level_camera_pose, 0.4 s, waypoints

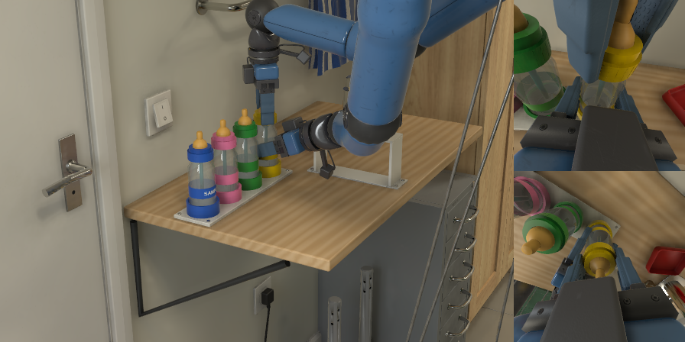R 5 587 1802, 0 100 0, -14 0 99, 50. L 3 663 1803, -75 38 54, 59 1 81, 54. Base. Camera 731, -1 37 93, 100 2 0
R501647700500600500486500599050 L501666701425538554559501581054 B500500500

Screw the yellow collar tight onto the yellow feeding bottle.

R501647700500600500568500573046 L501666701425537554559501581049
